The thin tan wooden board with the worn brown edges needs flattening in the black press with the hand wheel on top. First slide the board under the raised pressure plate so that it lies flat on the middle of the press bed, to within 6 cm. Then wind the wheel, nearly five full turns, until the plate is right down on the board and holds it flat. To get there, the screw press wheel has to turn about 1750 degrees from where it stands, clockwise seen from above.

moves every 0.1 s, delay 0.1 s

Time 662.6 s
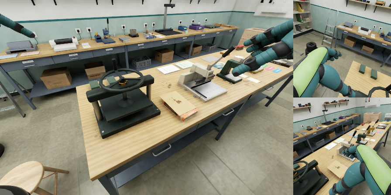C539 R549519309451567555562482576096t515488623i521606624m504606625r487607622l472604602e630533243 L416512334517568572594510468096t515512623i521394624m504394625r487393622l472396602e368513243

hold
R501505505500500499500t500506501i500494501m500494500r500494500l500496502
R503513514500500497500t500511501i500489501m500488500r500488500l500491504
R506523524499501494500t500511501i500488501m500488500r500488500
R509531532498502492500t500512500i500489500m500488500r500488500
R509535536499502491500t500506501i500498500m500499500r500494500l501495502
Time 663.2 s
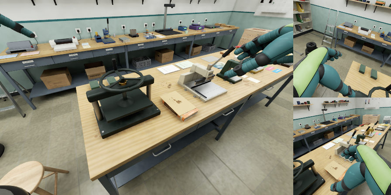C539 R552528319458572555561478576077t515501624i521592626m504593625r488593622l472596606e630537246 L416512334517568572594510468096t515512623i521394624m504394625r487393622l472396602e368513243

R509537538499501490500t500517500i500492500m500496500r500496500l501495503
R509537538499501490500t500501500i500501500m500499500e496513512
R510536538499502490500t500510500i500495500m500496500r500499500
R510538539499502490500t500494500i500501500
R510537538499502490500
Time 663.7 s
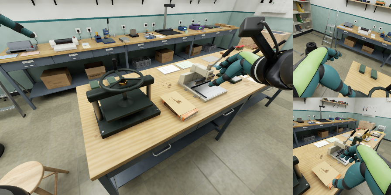C539 R557547338472579554559470575062t515511625i521587626m504589625r488589622l473591609e628544252 L416512334517568572594510468096t515512623i521394624m504394625r487393622l472396602e368513243

R509536538499502490500t500494499
R509536538499502491500e490511516
R509539539499501490500e489511516
R510538538499501490500e488512517
R509537537499502490500e486512518
